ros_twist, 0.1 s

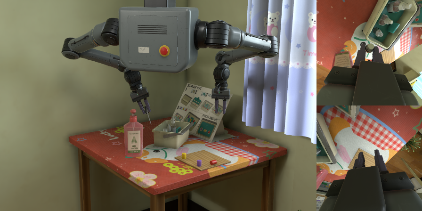R 440 -180 212, 0 0 -100, 15 -99 0, 29. L 327 206 208, 19 -32 -93, 34 -87 36, 22. Base. Camera -1818 -705 815, 90 35 -24, 37 -93 0

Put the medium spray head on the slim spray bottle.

right_twist: {linear: {x: 0.000, y: 0.000, z: 0.000}, angular: {x: 0.00, y: 0.00, z: 0.00}}
right_gripper: {position: 0.029}
left_twist: {linear: {x: 0.036, y: -0.082, z: 0.003}, angular: {x: 0.35, y: -0.60, z: -0.20}}
left_gripper: {position: 0.000}
cmd_vel: {linear: {x: 0.000, y: 0.000}, angular: {z: 0.00}}
